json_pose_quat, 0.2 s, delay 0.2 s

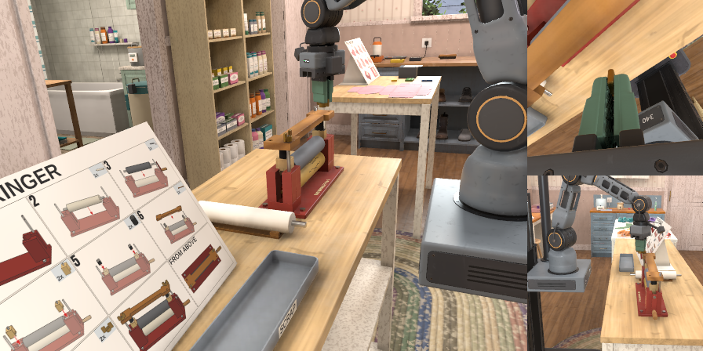R 437 -149 242, 0 0 -100, -50 -87 0, 4. Base. Camera 145 838 420, 40 -85 -34, -91 -40 -6
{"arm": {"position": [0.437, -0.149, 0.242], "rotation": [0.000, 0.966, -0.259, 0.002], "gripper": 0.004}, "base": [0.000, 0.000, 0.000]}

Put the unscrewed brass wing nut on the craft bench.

{"arm": {"position": [0.403, -0.068, 0.209], "rotation": [0.000, 0.981, -0.194, 0.000], "gripper": 0.000}}
